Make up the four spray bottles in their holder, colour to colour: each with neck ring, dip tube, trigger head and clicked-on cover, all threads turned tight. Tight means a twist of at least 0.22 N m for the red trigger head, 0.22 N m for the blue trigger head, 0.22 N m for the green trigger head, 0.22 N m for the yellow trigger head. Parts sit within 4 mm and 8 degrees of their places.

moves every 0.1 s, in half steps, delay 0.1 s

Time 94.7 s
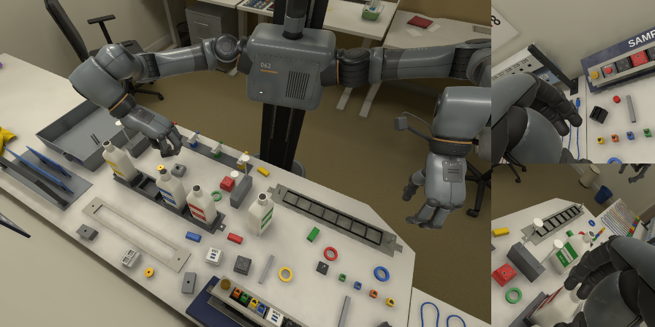C553 R448624360499600499597501476038t517519624i526574625m506574625r487541566e414616440 L593621312500600500507500600038t517481624i526426625m506426624r487460566e651586404

R598516462500478500500
R598516464500478498500
R596518464500480498500
R596518464500480500500
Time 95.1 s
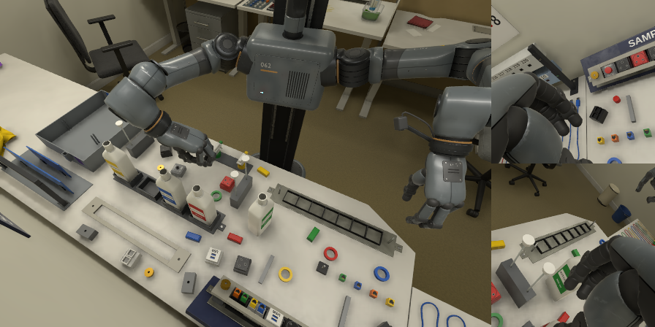C553 R470628352499600500600501493038t517519624i526574625m506574625r487541566e421618425 L593621312500600500507500600038t517481624i526426625m506426624r487460566e651586404

R596516464498478500500
R596516464498478498500
R596516464500480498500e561494438
R594516465500480500500
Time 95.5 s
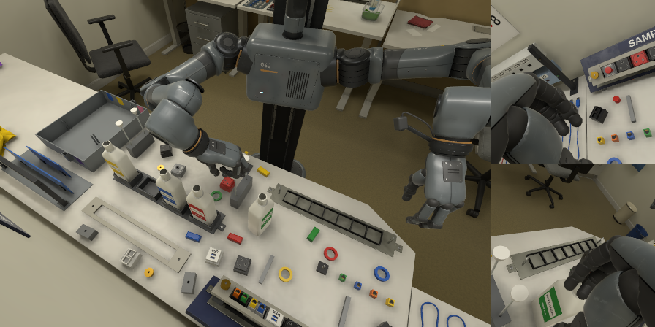C553 R491632344500600500600500509038t517519624i526574625m506574625r487541566e433620410 L593621312500600500507500600038t517481624i526426625m506426624r487460566e651586404

R588514467500480500500
R571512476500484500500
R549508483498490500500
R524504493
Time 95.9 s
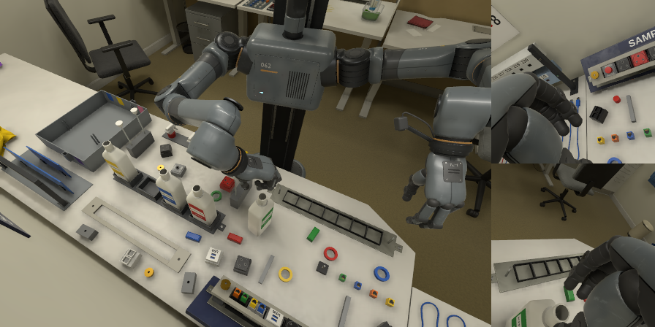C553 R510635337500600501597500523038t517519624i526574625m506574625r487541566e447618399 L593621312500600500507500600038t517481624i526426625m506426624r487460566e651586404

hold
hold
hold
R498516498
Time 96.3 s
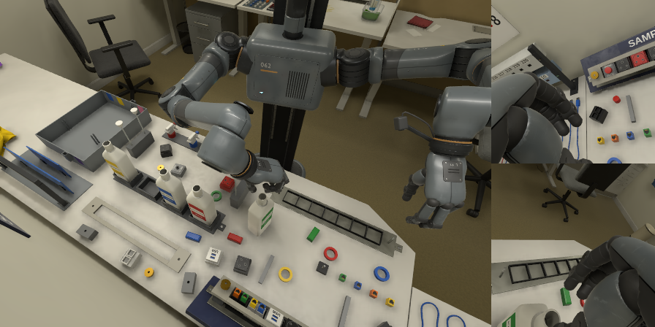C553 R513635336500600500597500525038t517519624i526574625m506574625r487541566e449618398 L593621312500600500507500600038t517481624i526426625m506426624r487460566e651586404

R498532496
R496544498500498500500
R496548498
R498544500
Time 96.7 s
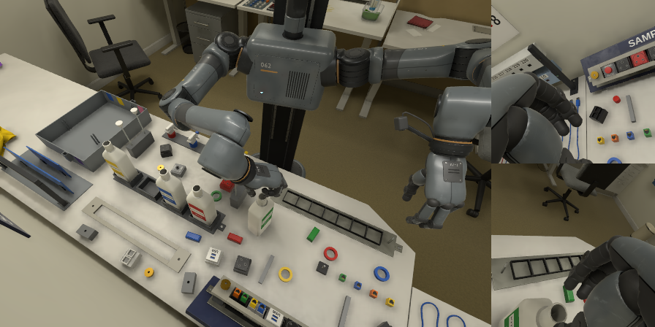C553 R512641335500600500597500525038t517519624i526574625m506574625r487541566e449621398 L593621312500600500507500600038t517481624i526426625m506426624r487460566e651586404

R500534500
R500518500
hold
hold
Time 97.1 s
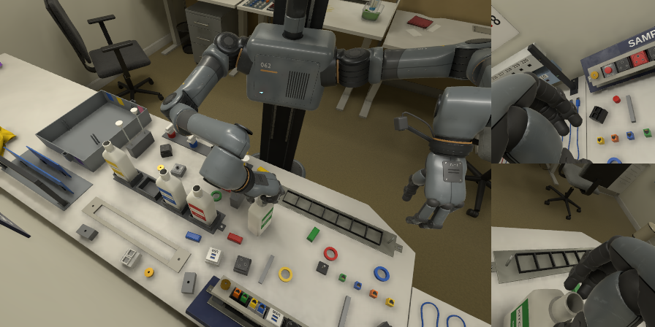C553 R512649335500600500597500526038t517519624i526574625m506574625r487541566e448625399 L593621312500600500507500600038t517481624i526426625m506426624r487460566e651586404

R500502502t500503500i500498500m500497500
R500506502t500505500i500496500m500495500
R500506500i500496500m500495500
R500504500t500504500i500496500m500495500
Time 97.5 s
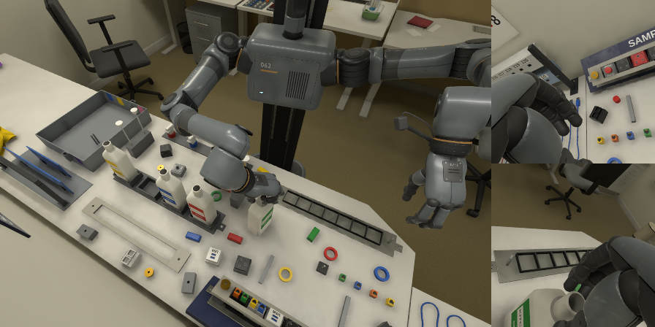C553 R512650335500600500597500526032t517523624i526571625m506571625r487541566e448625399 L593621312500600500507500600038t517481624i526426625m506426624r487460566e651586404

Rt500504500i500496500m500495500
R500500500t500504500i500496500m500495500
Rt500504500i500496500m500495500
Rt500504500i500496500m500495500
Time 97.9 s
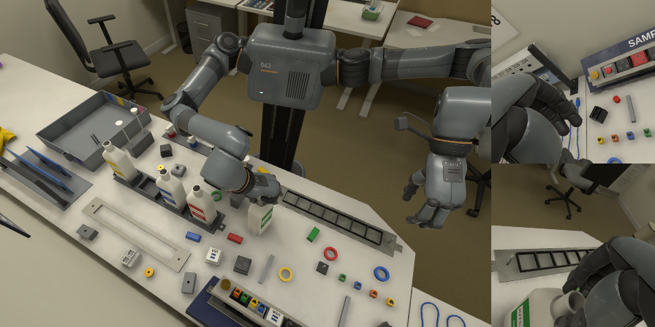C553 R512650335500600500597500526022t517527624i525566625m506565625r487541566e448625399 L593621312500600500507500600038t517481624i526426625m506426624r487460566e651586404

Rt500499500i500495500m500497500
R500496500t500503499i500499500m500499499
R500478500500502500500t500508498i500499499m500498498r500500499
R500454500500506500500t501513497i500498499m500496498r500500497e496474496
R500426502500512500500t501511497i500496498e494458494
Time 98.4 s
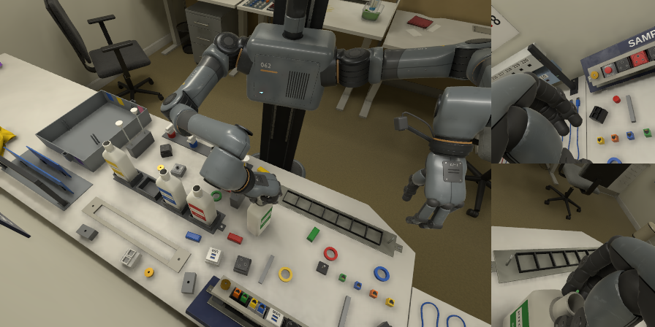C553 R512648335500600500597500525020t517528624i525565625m506563624r487541566e448625399 L593621312500600500507500600038t517481624i526426625m506426624r487460566e651586404

R500404502500516500500i500495499r500500497
R500394500500520500500t501509498m500494498r500500497
R500392500500520500500
R500392500500520500500r500500497
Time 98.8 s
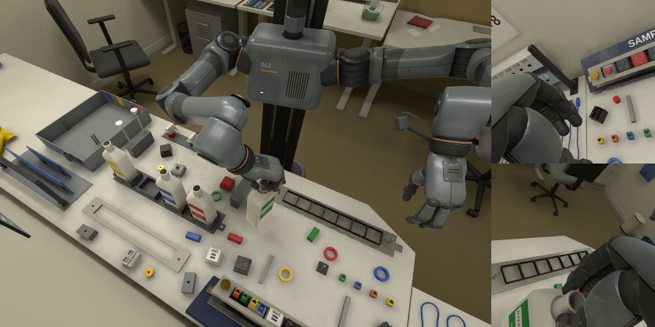C553 R512629335500600500599500514018t517530623i525565625m506563625r487541562e448615398 L593621312500600500507500600038t517481624i526426625m506426624r487460566e651586404

R500392500500520500500
R496392502500522500500r500501497
R490394505500522500500e504438506
R465408512500524500500
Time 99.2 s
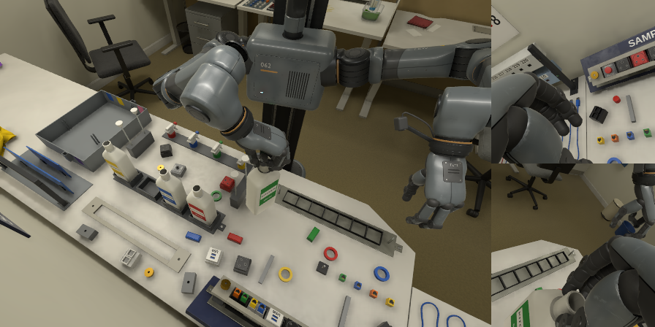C553 R512605335500600500600500498018t517529623i525565625m506563624r487541559e449603397 L593621312500600500507500600038t517481624i526426625m506426624r487460566e651586404

R437428522500526500500r500501499
R414458529500526498500
R400486532500524500500
R396502534500520500500
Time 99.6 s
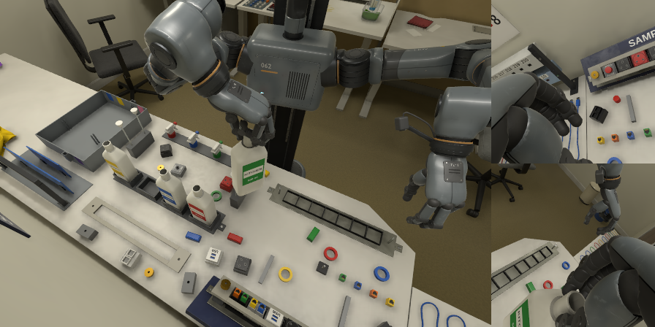C553 R500590340500600500598500479018t517529623i525565625m506563624r487542557e442596403 L593621312500600500507500600038t517481624i526426625m506426624r487460566e651586404

R400504534500520500500
R400504534500520500500e441510559
R400504536502520500500e446506565
R398504536502520500500
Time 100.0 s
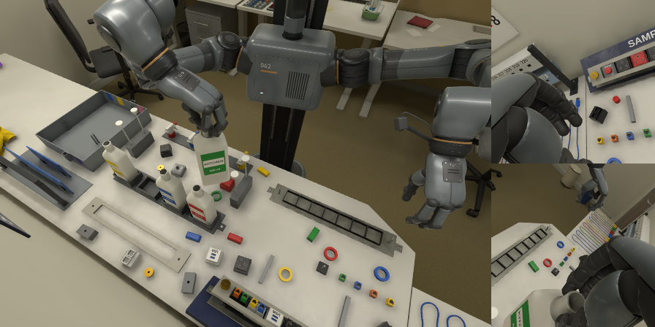C553 R478591347500600499593500464018t517529623i525565625m506563624r486542557e428600415 L593621312500600500507500600038t517481624i526426625m506426624r487460566e651586404

R398504534500520500500
R398504534500520502500
R398504536502520502500
R398504536502520500500
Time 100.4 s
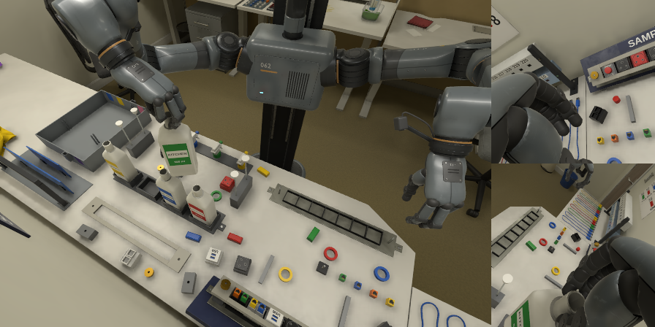C553 R455592354500600499587500450018t517529623i525565625m506563624r486542557e419601429 L593621312500600500507500600038t517481624i526426625m506426624r487460566e651586404

R398504536500520500500
R398504534500520500500e481490561
R400508534500520500500e485490557
R406522533500522502500
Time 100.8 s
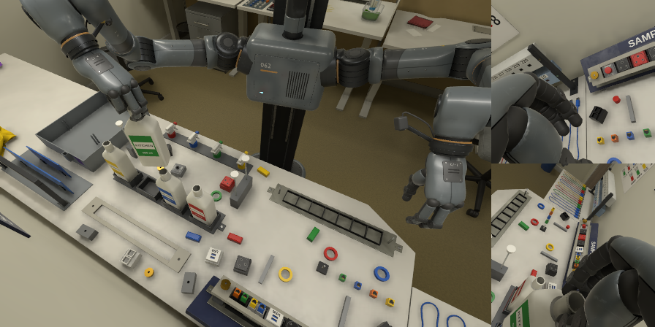C553 R433593362501600500578499437018t517529623i525565625m506563624r486542557e414601442 L593621312500600500507500600038t517481624i526426625m506426624r487460566e651586404

R414542531502524502500
R437568522500526502500
R463592512500524500500
R484602507500522500500e500494578
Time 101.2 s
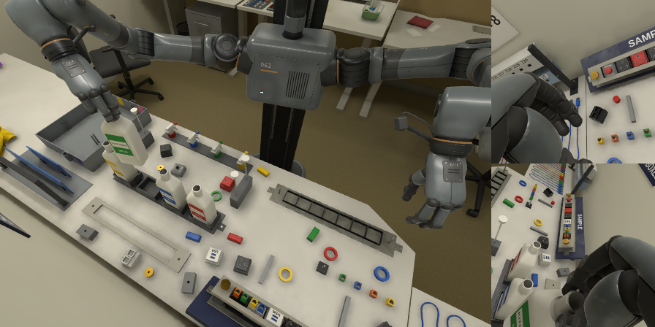C553 R415602368500600500565500424018t517529623i525565625m506563624r486542557e411602457 L593621312500600500507500600038t517481624i526426625m506426624r487460566e651586404

R496604502500522502500e506480570
R500604500500520502500e511470559
R502600500500518500500e515464547
R500578502500516500500e512470529
